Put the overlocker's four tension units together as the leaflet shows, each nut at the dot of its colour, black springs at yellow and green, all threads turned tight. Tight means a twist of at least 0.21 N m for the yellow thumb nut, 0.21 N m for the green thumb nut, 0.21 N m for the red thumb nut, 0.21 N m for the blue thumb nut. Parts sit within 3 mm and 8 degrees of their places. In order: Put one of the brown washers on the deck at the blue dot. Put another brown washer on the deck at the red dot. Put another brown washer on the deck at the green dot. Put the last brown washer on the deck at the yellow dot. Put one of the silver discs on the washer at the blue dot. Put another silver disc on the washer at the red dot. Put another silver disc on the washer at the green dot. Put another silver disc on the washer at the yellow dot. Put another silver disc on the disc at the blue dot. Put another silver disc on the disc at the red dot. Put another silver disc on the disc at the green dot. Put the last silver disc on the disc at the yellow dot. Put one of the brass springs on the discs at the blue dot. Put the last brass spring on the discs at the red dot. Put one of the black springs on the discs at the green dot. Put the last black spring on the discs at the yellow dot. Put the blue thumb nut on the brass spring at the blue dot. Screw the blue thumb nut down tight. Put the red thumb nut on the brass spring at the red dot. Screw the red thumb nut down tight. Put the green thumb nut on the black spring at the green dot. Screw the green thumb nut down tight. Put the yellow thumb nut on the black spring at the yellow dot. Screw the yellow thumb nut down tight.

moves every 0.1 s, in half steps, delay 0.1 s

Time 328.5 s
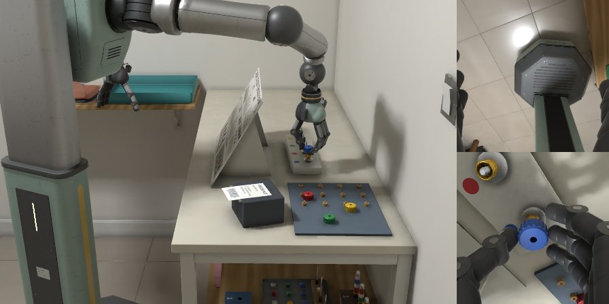C523 R559664657500600500586500449026t500478645i523520647m500522647r477520647e530561597 L396656747500600500590500456126t500576645i523426647m500426647r477426647e331550754

Rt500505498i500499499m500497499r500498499
R498498498500508500500t500507498i500498499m500495499r500498499
R498498500500548500500
R496498500500592500500t500507498i500497500m500493499r500497500
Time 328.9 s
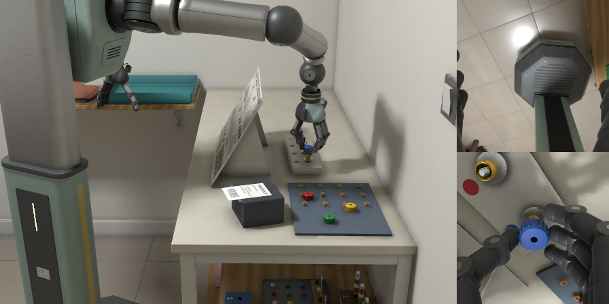C523 R558664657500600500585500447025t500479644i523518646m500522647r477518646e530561597 L396656747500600500590500456126t500576645i523426647m500426647r477426647e331550754

R498498500500616500500i500497499m500493498e502496506
R498498500500618500500t500507498m500492498
R498498500500620498500m500491498r500498500
R498498498500618500500i500499500
